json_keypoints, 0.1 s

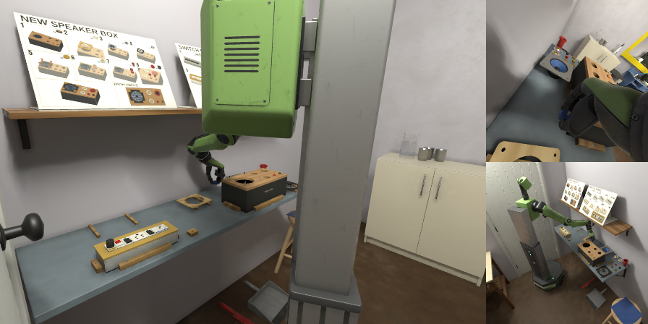R 364 -645 854, -1 0 -100, -66 -75 1, 17, tips 15 30 124, 23 62 125, 6 62 125, -10 43 56. Base. Camera -60 488 1271, 23 -94 -25, -97 -25 3
{"arm": {"points": [364.3, -644.9, 974.4, 375.6, -631.6, 854.2, 351.5, -659.4, 854.5], "thumb": [15.4, 30.4, 123.5], "index": [23.2, 61.9, 125.1], "middle": [5.7, 62.4, 124.9], "ring": [-10.0, 42.8, 55.6]}, "base": [0.0, 0.0, 0.000]}

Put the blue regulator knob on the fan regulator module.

{"arm": {"points": [362.9, -644.8, 997.3, 369.7, -636.8, 877.2, 355.5, -653.2, 877.3], "thumb": [17.4, 50.5, 116.5], "index": [22.1, 50.1, 121.0], "middle": [5.5, 51.6, 120.4], "ring": [-10.0, 42.8, 55.5]}}
